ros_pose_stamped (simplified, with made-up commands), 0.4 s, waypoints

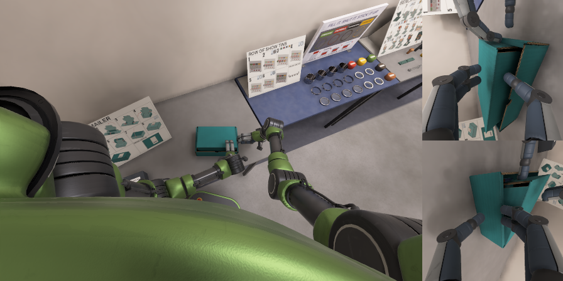R 505 -64 76, -18 74 -65, -17 63 76, 27, tips 0 -23 145, 12 22 146, -12 21 146. L 437 2 117, 81 22 -55, -53 -14 -84, 39, tips 0 28 146, 12 -28 147, -12 -27 146. Base. Camera 86 15 1015, 37 9 -92, 24 -97 0
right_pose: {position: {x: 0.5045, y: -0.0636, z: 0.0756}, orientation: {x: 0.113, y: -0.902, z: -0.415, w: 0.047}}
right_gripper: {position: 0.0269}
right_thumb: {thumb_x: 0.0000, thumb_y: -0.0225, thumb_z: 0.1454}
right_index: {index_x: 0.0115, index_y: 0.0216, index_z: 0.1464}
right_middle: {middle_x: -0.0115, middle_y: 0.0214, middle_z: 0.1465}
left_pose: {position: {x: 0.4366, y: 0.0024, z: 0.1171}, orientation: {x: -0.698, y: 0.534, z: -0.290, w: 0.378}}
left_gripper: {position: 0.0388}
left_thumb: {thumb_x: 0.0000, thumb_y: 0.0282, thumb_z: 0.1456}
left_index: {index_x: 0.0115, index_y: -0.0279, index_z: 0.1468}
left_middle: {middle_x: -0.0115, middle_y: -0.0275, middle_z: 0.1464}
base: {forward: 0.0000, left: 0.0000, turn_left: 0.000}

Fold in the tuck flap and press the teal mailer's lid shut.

right_pose: {position: {x: 0.4957, y: -0.0659, z: 0.0640}, orientation: {x: 0.117, y: -0.906, z: -0.403, w: 0.053}}
right_gripper: {position: 0.0122}
right_index: {index_x: 0.0115, index_y: -0.0014, index_z: 0.1384}
right_middle: {middle_x: -0.0115, middle_y: 0.0018, middle_z: 0.1397}
left_pose: {position: {x: 0.4349, y: 0.0019, z: 0.1135}, orientation: {x: -0.715, y: 0.553, z: -0.262, w: 0.339}}
left_gripper: {position: 0.0398}
left_thumb: {thumb_x: 0.0000, thumb_y: 0.0291, thumb_z: 0.1456}
left_index: {index_x: 0.0115, index_y: -0.0273, index_z: 0.1468}
left_middle: {middle_x: -0.0115, middle_y: -0.0274, middle_z: 0.1464}
base: {forward: 0.0000, left: -0.0001, turn_left: 0.000}
